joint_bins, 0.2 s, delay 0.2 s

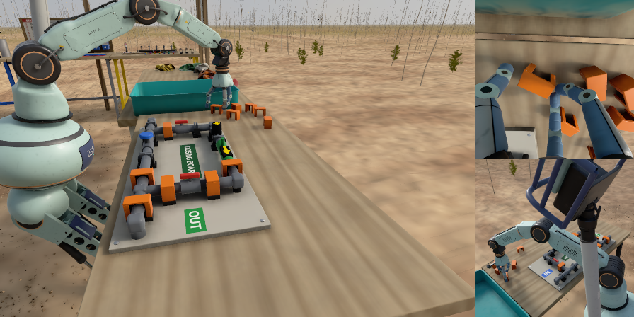R joints -22 51 61 -4 60 51, 584 239 857, 0 0 -100, 88 -47 0, 49, tips 0 -79 147, 8 5 147, -8 5 147. Torso joints 251. Base. Camera 373 -1011 1197, 20 88 -43, 98 -22 -1

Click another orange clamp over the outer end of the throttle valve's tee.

128 128 128 128 128 128 84 128 132 128 127 127 128 130 127 128 128 128 128 128
